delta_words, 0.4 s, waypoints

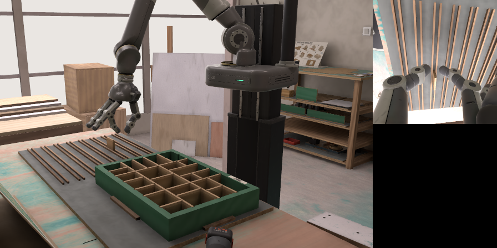R -244 378 1428, -9 99 -7, -80 -12 -58, 17, tips 0 -21 176, 30 125 157, 0 19 178, -30 122 160. Base. Camera 502, 0 25 97, 100 0 0

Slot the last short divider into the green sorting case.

R left 57 down 8 away 62 tipnear 1 tipleft 1 open 1t500499500i500499501m500500500r500503497 B500500499
